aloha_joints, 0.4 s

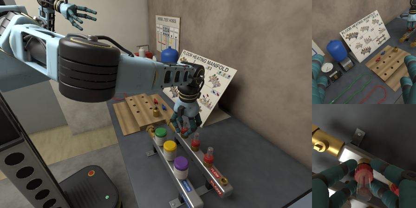R joints 44 85 -62 91 86 -72 87, 405 -504 107, 0 1 -100, 16 -99 -1, 18, tips 18 -17 131, 19 17 131, -19 17 131, -19 -17 131. L joints 25 40 14 143 -94 89 -102, 398 155 449, 54 -72 -44, -84 -49 -24, 112, tips 19 66 131, 19 -66 131, -19 -66 131, -19 66 131. Torso joints 766. Base. Camera 24 -773 514, 56 63 -54, 73 -68 -4
[0.437, 0.693, 0.253, 2.489, -1.632, 1.550, -1.788, 1.00, 0.019, 0.066, 0.131, 0.019, -0.066, 0.131, -0.019, -0.066, 0.131, -0.019, 0.066, 0.131, 0.769, 1.479, -1.083, 1.586, 1.503, -1.263, 1.513, 0.16, 0.018, -0.017, 0.131, 0.019, 0.017, 0.131, -0.019, 0.017, 0.131, -0.019, -0.017, 0.131, 0.766, 0.000, 0.000, 0.000]

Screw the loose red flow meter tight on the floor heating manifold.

[0.437, 0.694, 0.252, 2.489, -1.632, 1.550, -1.788, 1.00, 0.019, 0.066, 0.131, 0.019, -0.066, 0.131, -0.019, -0.066, 0.131, -0.019, 0.066, 0.131, 0.749, 1.481, -1.063, 1.590, 1.500, -1.261, 0.506, 0.16, 0.018, -0.018, 0.131, 0.019, 0.017, 0.131, -0.019, 0.016, 0.131, -0.019, -0.017, 0.131, 0.766, 0.000, 0.000, 0.000]
